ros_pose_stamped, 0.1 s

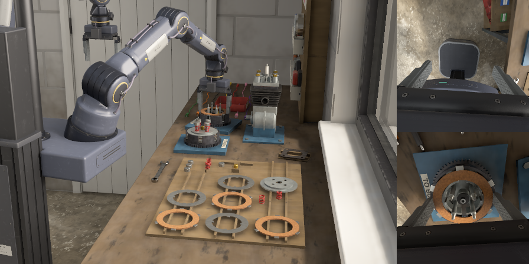R 614 -373 73, 0 0 -100, -6 -100 0, 106. L 377 -20 291, 0 0 -100, 0 -100 0, 110. Base. Camera -1390 -1011 668, 90 31 -31, 33 -94 0
right_pose: {position: {x: 0.6141, y: -0.3725, z: 0.0734}, orientation: {x: -1.000, y: 0.029, z: 0.000, w: 0.001}}
right_gripper: {position: 0.1060}
left_pose: {position: {x: 0.3771, y: -0.0201, z: 0.2915}, orientation: {x: -1.000, y: 0.000, z: 0.001, w: 0.001}}
left_gripper: {position: 0.1100}
base: {forward: 0.0000, left: 0.0000, turn_left: 0.000}

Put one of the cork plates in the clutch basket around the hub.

right_pose: {position: {x: 0.6142, y: -0.3727, z: 0.0736}, orientation: {x: -1.000, y: 0.029, z: 0.000, w: 0.001}}
right_gripper: {position: 0.0962}
left_pose: {position: {x: 0.3771, y: -0.0199, z: 0.2915}, orientation: {x: -1.000, y: 0.000, z: 0.000, w: 0.000}}
base: {forward: -0.0001, left: -0.0001, turn_left: 0.000}
